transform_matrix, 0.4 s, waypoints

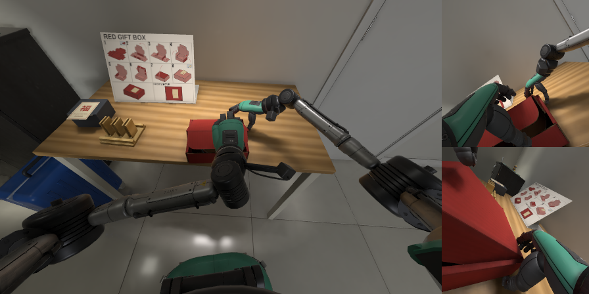R 630 -152 804, 8 27 -96, 61 75 26, 67, tips 15 6 124, 21 88 125, 4 88 125, -12 89 122, -28 91 109. L 460 -93 909, 56 -13 -82, -82 7 -57, 91, tips 15 6 124, 21 -99 126, 4 -100 125, -13 -100 122, -27 -96 106. Base. Camera 158 -10 1245, 63 -9 -77, -12 -99 2
right matrix: -0.788 0.610 0.085 0.630 0.608 0.748 0.266 -0.152 0.099 0.261 -0.960 0.804; gripper: 0.067; thumb: 0.015 0.006 0.124; index: 0.021 0.088 0.125; middle: 0.004 0.088 0.125; ring: -0.012 0.089 0.122; little: -0.028 0.091 0.109
left matrix: -0.131 -0.817 0.562 0.460 -0.989 0.069 -0.131 -0.093 0.068 -0.573 -0.817 0.909; gripper: 0.091; thumb: 0.015 0.006 0.124; index: 0.021 -0.099 0.126; middle: 0.004 -0.100 0.125; ring: -0.013 -0.100 0.122; little: -0.027 -0.096 0.106
base: 0.000 0.000 0.000

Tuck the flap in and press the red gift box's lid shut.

right matrix: -0.788 0.610 0.084 0.630 0.608 0.748 0.266 -0.152 0.099 0.261 -0.960 0.804; middle: 0.004 0.089 0.125; ring: -0.012 0.088 0.122; little: -0.028 0.090 0.109
left matrix: -0.110 -0.943 0.314 0.485 -0.991 0.078 -0.110 -0.094 0.079 -0.324 -0.943 0.881; thumb: 0.015 0.006 0.125; ring: -0.013 -0.101 0.122; little: -0.028 -0.100 0.104
